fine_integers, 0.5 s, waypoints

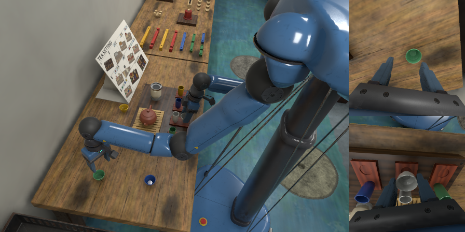R 332 -64 92, 18 9 -98, -44 90 0, 45. L 567 322 93, 0 -1 -100, 35 94 -1, 60. Base. Camera 161 761 985, 18 -66 -73, -94 -34 8
33167,-6442,9202,-6605,28638,698,4538,56748,32235,9303,-5531,-30924,162,6013,0,0,0

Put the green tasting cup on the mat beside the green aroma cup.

33167,-6465,9183,-6616,28639,693,3950,57311,34109,8545,-5169,-31027,0,6013,-1,2,2
